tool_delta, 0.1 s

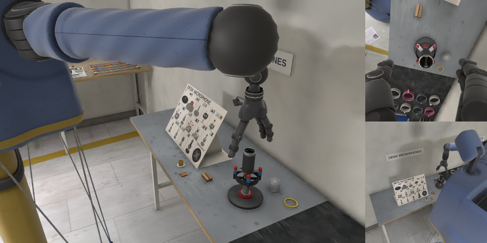R 230 544 889, 2 100 1, 81 -2 59, 152, tips 0 -91 177, 15 90 178, -15 90 178. Base. Camera 797, -1 45 89, 100 3 0

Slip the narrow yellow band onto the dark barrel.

R500500498t500505500i500495500m500495500 B500500500
